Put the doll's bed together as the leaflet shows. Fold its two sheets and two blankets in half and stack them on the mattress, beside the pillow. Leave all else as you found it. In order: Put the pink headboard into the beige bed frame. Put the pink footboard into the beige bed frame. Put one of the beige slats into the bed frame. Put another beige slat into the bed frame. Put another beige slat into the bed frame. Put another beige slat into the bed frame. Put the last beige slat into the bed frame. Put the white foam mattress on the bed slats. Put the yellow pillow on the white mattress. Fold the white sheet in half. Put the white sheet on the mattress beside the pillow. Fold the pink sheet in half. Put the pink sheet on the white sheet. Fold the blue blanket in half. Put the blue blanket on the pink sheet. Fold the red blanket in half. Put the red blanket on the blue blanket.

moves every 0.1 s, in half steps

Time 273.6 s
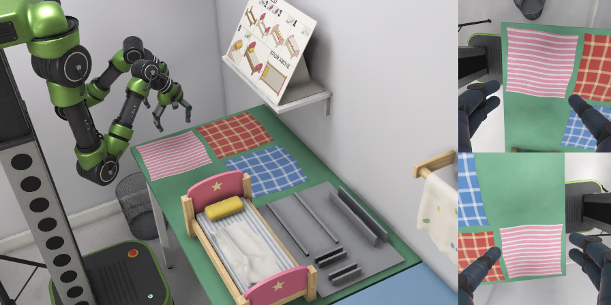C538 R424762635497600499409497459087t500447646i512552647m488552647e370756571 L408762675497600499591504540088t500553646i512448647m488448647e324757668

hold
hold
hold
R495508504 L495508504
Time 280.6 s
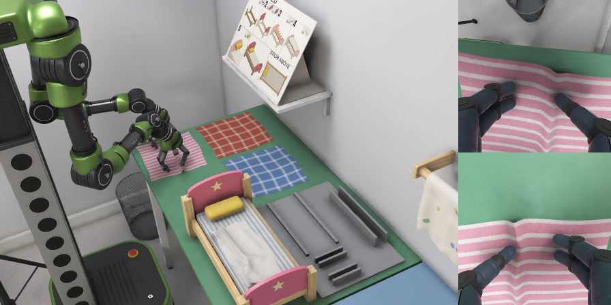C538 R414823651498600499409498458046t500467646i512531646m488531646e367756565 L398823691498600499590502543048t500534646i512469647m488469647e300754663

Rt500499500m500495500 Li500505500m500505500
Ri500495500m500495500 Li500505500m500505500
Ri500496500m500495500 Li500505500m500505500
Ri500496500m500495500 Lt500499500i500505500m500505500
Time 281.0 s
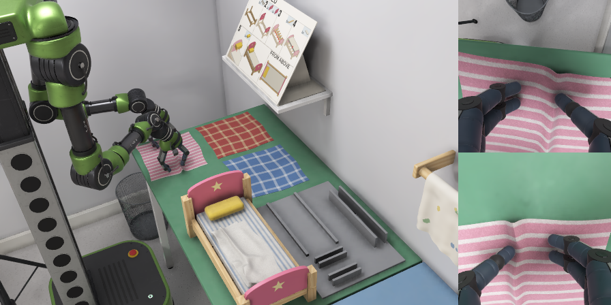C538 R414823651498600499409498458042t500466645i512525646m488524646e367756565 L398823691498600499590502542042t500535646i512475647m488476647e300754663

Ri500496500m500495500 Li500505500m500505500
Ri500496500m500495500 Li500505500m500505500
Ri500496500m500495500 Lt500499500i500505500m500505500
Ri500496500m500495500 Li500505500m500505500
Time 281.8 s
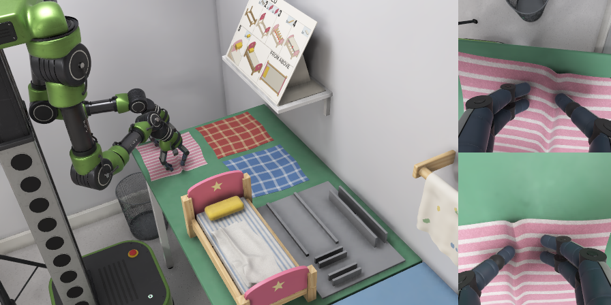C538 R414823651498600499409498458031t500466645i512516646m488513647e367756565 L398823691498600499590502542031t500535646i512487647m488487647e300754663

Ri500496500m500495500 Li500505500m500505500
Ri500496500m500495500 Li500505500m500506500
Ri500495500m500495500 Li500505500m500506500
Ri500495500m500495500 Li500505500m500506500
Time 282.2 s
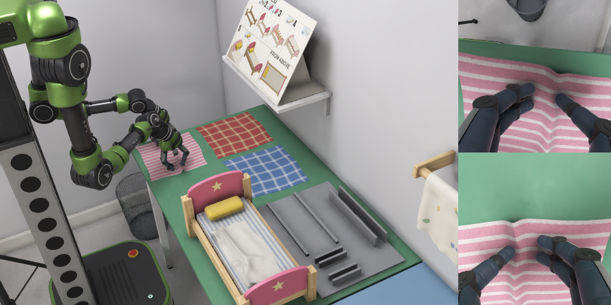C538 R414823651498600499409498458026t500466645i512511646m488507647e367756565 L398823691498600499590502542025t500535646i512493647m488493647e300754663

Ri500495500m500495500 Li500505500m500506500
Ri500495500m500495500 Li500506500m500506499
Ri500495500m500496500 Lt500494499i500504498m500505498
Ri500495500 Lt500484496i500509495m500511494
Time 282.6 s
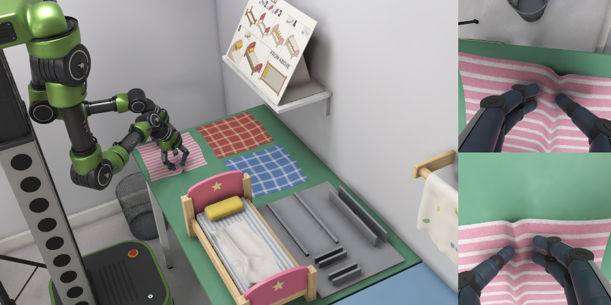C538 R414823651498600499409498458021t500466645i512505647m488502647e367756565 L398823691498600499591503542019t500535646i512499647m488498647e300754663

Ri500497500 Lt500476493i500514492m500516491
Rt500507499i500496498m500495498 Lt500477493i500514493m500515492
Rt500503500i500498500m500499500 Lt500484495i500512495m500511495
Rt500501500
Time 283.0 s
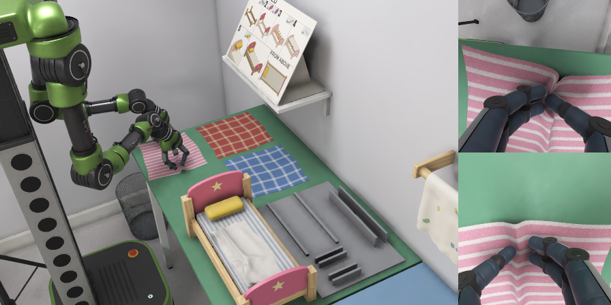C538 R414823651498600499409498458015t500467645i512501646m488498646e367756565 L398824691497600499590503542000t500522643i512506643m488507642e301754663

Rt500508499i500495498m500495498
Rt500503500i500499500m500501500 Lt500483494i500511494
Rt500501500m500501500
Rt500510498i500494497m500496497
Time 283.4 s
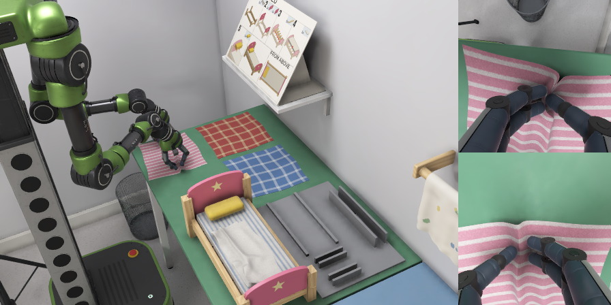C538 R414823651498600499409497458013t500469645i512499646m488498646e367756565 L398824691497600499590503542000t500522643i512506644m488507643e301754663

Rt500503501i500501501m500502501
Rt500504501i500502501
Rt500501500i500502501m500502501
Rt500511497i500493496m500493496
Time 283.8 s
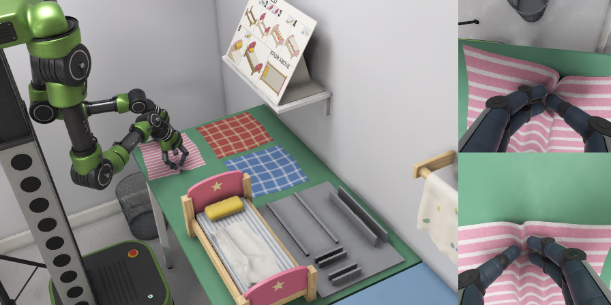C538 R414823651498600499409497458009t500472645i512499646m488498646e367756565 L397824691497600499590503542000t500522643i512506644m488507643e301754663

Rt500520493i500486492m500486492
Rt500522492i500485492m500486492
Ri500489493
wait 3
R499498498i500490494
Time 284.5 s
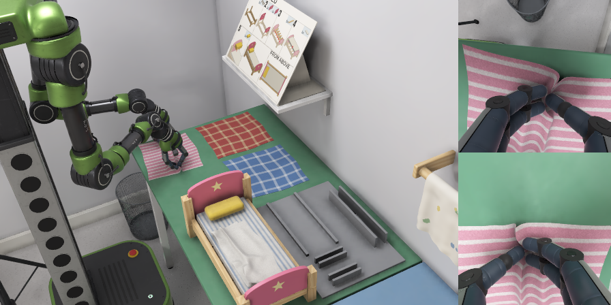C538 R414823651497600499409497458000t500479643i512494643m488495644e367756565 L398824691497600499591503542000t500522643i512506644m488507643e301754663

Rt500512496i500499498m500499498
R501498497499500498500t500502500i500518502m500517502
R502496499t500494502i500528503m500528503
R502496499501500496500t500489503m500525503
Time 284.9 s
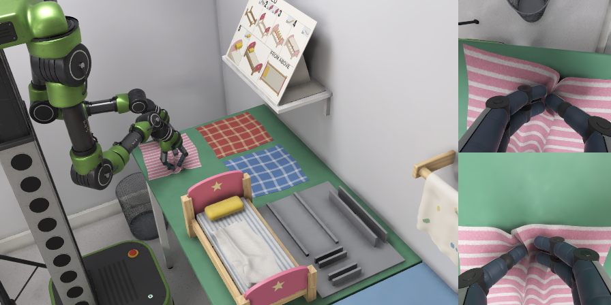C538 R414823651498600498409497458018t500478644i512513646m488512646e367756565 L398824691497600499590503542000t500522643i512506644m488507643e301754663

R503496501503500495500t500492502i500519501m500519501
R500498500503500495500i500510501m500514501
R500498500503500495500i500508501m500509500
R502498499503500495500i500505501m500503500
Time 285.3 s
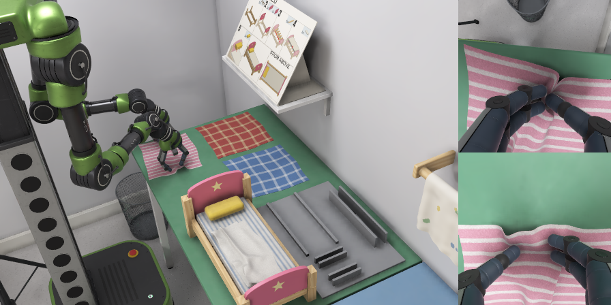C538 R415823651500600500409500458037t500473645i512526646m488528646e366756565 L398824691497600499590503542000t500522643i512506644m488507643e301754663

R502500499503500495500i500504500
R502500499503500495500m500499500
Ri500503500
R500500500m500499500
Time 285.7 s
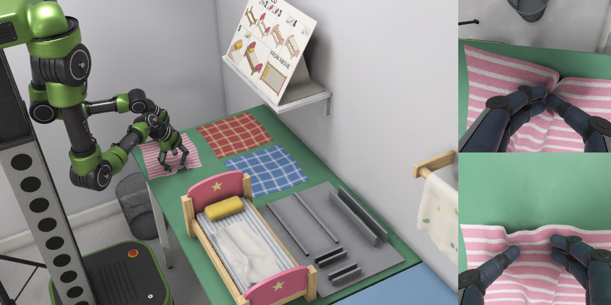C538 R415822651503600501409503458038t500473645i512528646m488527646e366756564 L398824691497600499590503542000t500522643i512506644m488507643e301754663

Rm500499500
Ri500501501
hold
Ri500500501
hold
Rt500491500i500510500m500509500
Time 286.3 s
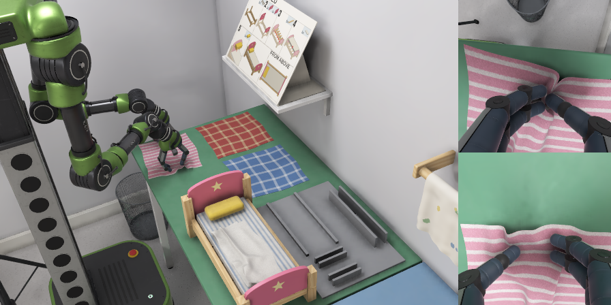C538 R415822651503600501409503458038t500473645i512528647m488527646e366756564 L398824691497600499590503542000t500522643i512506644m488507643e301754663

R499496498t500490500i500512500
R499492498502500499500i500512500m500508500
R497486499t500495500i500510500
R497484499
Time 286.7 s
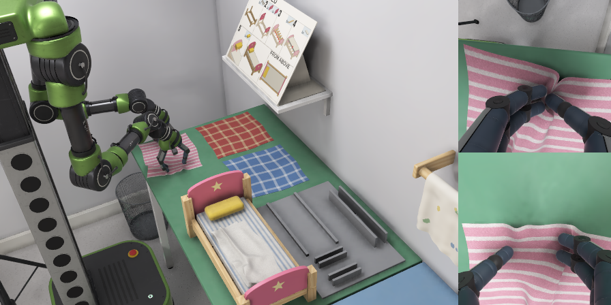C538 R415821651503600501409503458057t500463645i512539647m488535646e366756563 L398824691497600499590503542000t500522643i512506644m488507643e301754663

R497482499i500500499
R497482499i500496500
R497486499i500495500
R497490499
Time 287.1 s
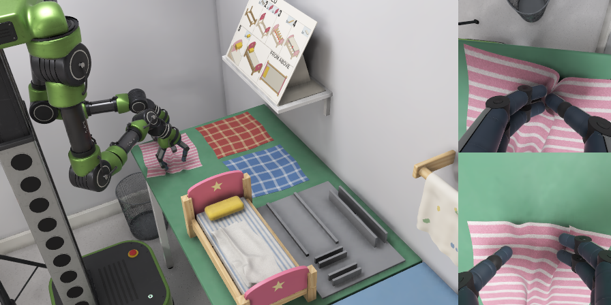C538 R415819651503600502409503458057t500462645i512538646m488536646e366756563 L398824691497600499590503542000t500522643i512506644m488507643e301754663

hold
hold
hold
R495498497t500496500i500504500m500505500
R489496497501498502500t500487500i500512500m500513500
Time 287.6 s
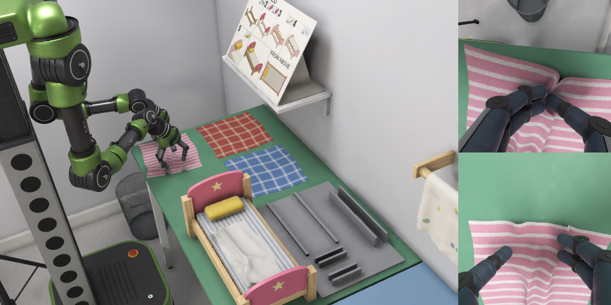C538 R415818651503600501409503458057t500462645i512537647m488536646e366756563 L398824691497600499590503542000t500522643i512506644m488507643e301754663

R479494494499498504500t500485500i500515500m500515500
R472494492497500505500
R468496492496500506500
R467498490496500508500
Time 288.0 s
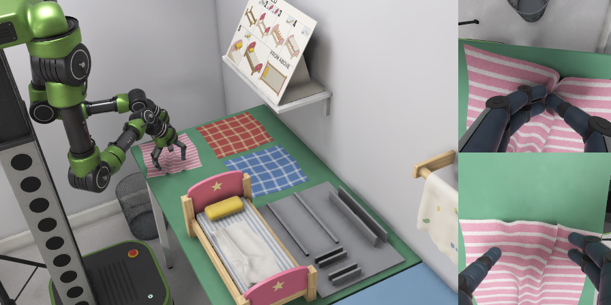C538 R411817650501600500409501457087t500447645i512551647m488551647e365756561 L398824691497600499590503542000t500522643i512506644m488507643e301754663

R468502492
R470506491497500505500
R470510491497500505500
R474514492
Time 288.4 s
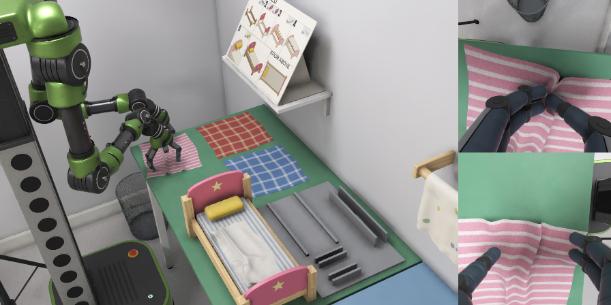C538 R406818649497600499410497457088t500447645i512552647m488552646e365756560 L398824691497600499590503542000t500522643i512506644m488507643e301754663

R477518493
R481518494
R488514496501500502500
R492510496
